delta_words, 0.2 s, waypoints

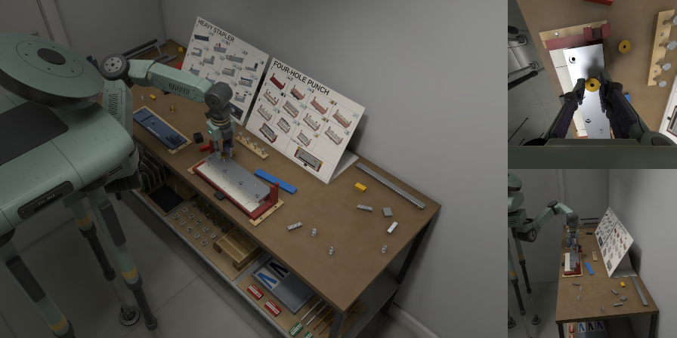R -107 1101 1111, 1 100 0, 81 -1 58, 23. Base. Camera 1201, 0 73 68, 100 0 0

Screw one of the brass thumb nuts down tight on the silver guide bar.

R right 1 down 8 away 1 tipaway 0 close 23 B500500500
